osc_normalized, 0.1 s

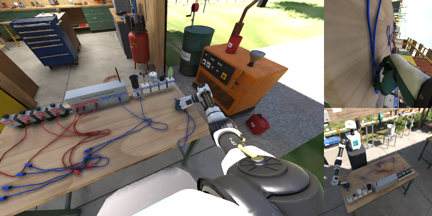R 561 -360 3, 70 26 -67, -34 94 0, 2, tips 17 34 106, 19 58 108, 7 43 70, -10 41 62, -21 39 56. Base. Head -22 48. Camera 71 -34 635, 61 -25 -75, -37 -93 0

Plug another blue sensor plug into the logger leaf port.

[0.000, 0.000, 0.000, 0.000, 0.000, 0.000, 1.00, 0.000, 0.000, 0.000, 0.000, 0.000, 0.000, 0.000, 0.000, 0.000, 0.000, 0.000, 0.000, -0.002, 0.000, -0.010, 0.000, 0.000, 0.000, 0.000, 0.000]
